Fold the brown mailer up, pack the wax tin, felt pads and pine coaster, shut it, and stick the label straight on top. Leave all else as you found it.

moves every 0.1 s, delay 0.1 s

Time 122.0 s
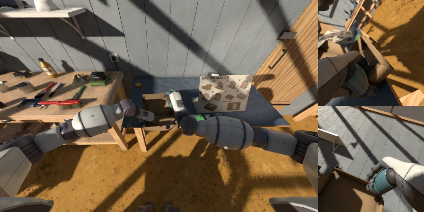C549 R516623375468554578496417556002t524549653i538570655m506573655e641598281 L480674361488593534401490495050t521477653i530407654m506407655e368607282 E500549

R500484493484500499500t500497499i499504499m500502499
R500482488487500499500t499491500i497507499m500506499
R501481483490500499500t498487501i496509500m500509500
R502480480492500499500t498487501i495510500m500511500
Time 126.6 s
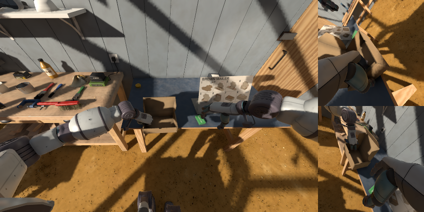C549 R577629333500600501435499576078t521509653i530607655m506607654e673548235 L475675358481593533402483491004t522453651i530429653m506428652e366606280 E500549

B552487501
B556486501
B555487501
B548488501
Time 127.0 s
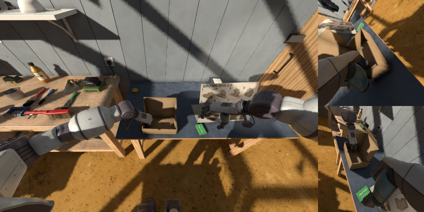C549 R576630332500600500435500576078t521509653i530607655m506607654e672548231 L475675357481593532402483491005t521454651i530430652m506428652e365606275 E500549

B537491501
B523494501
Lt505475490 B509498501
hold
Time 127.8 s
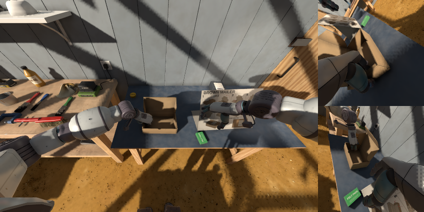C549 R577630332500600500435500576078t521509653i530607655m506607654e673548235 L475675357481593533402483491005t521454651i530430652m506428652e366606280 E500549

hold
hold
L500500500500500500500
hold
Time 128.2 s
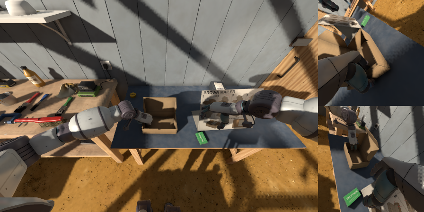C549 R576630332500600500435500576078t521509653i530607655m506607654e673548235 L475675357481593532402483491005t521454651i530430652m506428652e366606279 E500549

L500501501
hold
hold
hold
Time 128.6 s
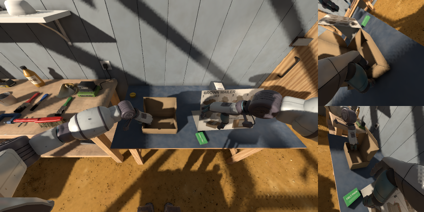C549 R576630332500600500435500576078t521509653i530607655m506607654e673548235 L475675357481593533402484491005t521454651i530430653m506428652e366606279 E500549

Lt503484495i499511496m500503499
Lt501496499i500503499m500501500
Lt500501500i500499500m500499500
hold
Li500499500m500499500
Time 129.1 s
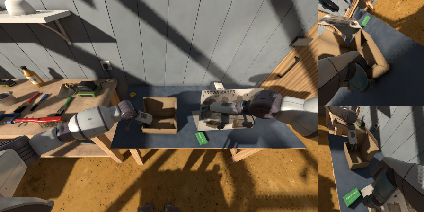C549 R576630332500600500435500576078t521509653i530607655m506607654e673548235 L475675357481593533402484491007t521456651i530429653m506427653e366606279 E500549

Lt500500499i500499500m500499500
Lt500503500i500496500m500496500
Lt501510501i500489501m500490501
Lt501511502i500486502
Li500485502
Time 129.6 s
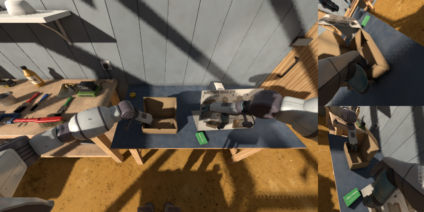C549 R576630332500600500435500576078t521509653i530607655m506607654e673548235 L475675357481593532402483491015t521459651i530426652m506423653e366606279 E500549

Lt500503501i500486502m500498501
Lt500501501i501487502
Li501488503
Li501488502
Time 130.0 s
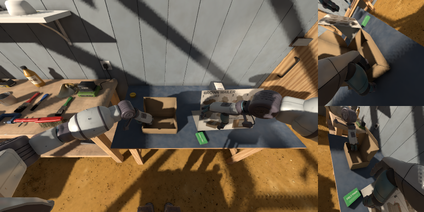C549 R576630332500600500435500576078t521509653i530607655m506607654e673548235 L475674357481593532402483491030t522468653i529418653m506416654e366606279 E500549

Li501488503
hold
L500499498500501500500
L499485491500503500500i501492502
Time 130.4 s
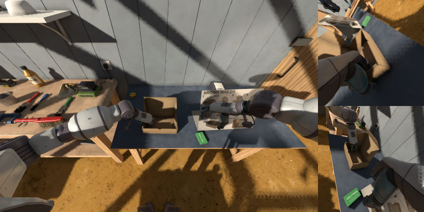C549 R576630332500600500435500576078t521509653i530607655m506607654e673548235 L475674357482593533402484491032t522468654i530414654m506416654e366606279 E500549

L498470485500504499500i501495501
L497462484500505499500i500506499
L493464486499504499500t500503500m500497500
L486468492499500498500t500506500i499503499m500494500
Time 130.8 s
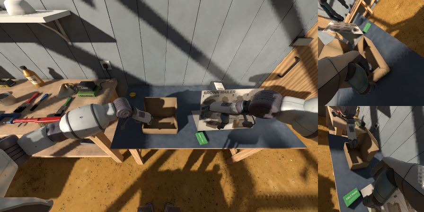C549 R576630332500600500435500576078t521509653i530607655m506607654e673548235 L474663352485593534401485496036t522468654i531407656m506416654e361600277 E500549

L477474499498496497500t500509500i499496499m500491500
L467481506497493496500t500511500i499491499m500489500
L460485511497490496500t500511500i500489500m500489500
L456488515497488496500t500512500i500489500m500489500
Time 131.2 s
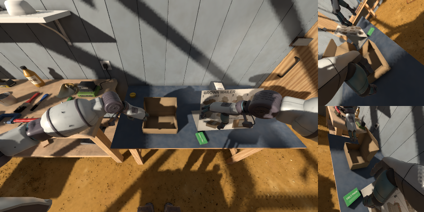C549 R576630332500600500435500576078t521509653i530607655m506607654e673548235 L465651351487594531401489492048t521476654i530407655m506407654e353592272 E500549

L457491519497487496500t500512500i500489500m500489500
L462493525497486496500t500512500i500489500m500489500
L469496529496486497500m500491500
L476498535497486497500e502497507
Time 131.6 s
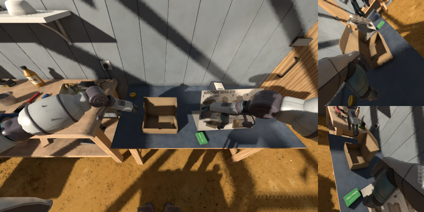C549 R577630332500600500435500576078t521509653i530607655m506607654e673548235 L447647359488596524404494474076t521490654i530393655m505394654e346585265 E500549

L484500540497486496500
L491502546497486496500
L496504549498486496500
L499505551498487497500
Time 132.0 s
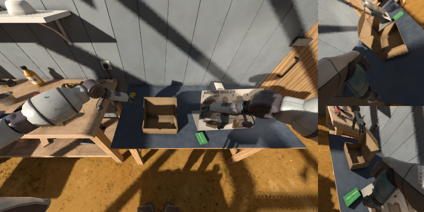C549 R576630332500600500435500576078t521509653i530607655m506607654e673548235 L439647376489598516411497454086t521495654i530389655m505389654e350586271 E500549

L500505552498487497500
L501505553498486497500
L501506552498486497500e528508532
L501506552498486497500e529505532
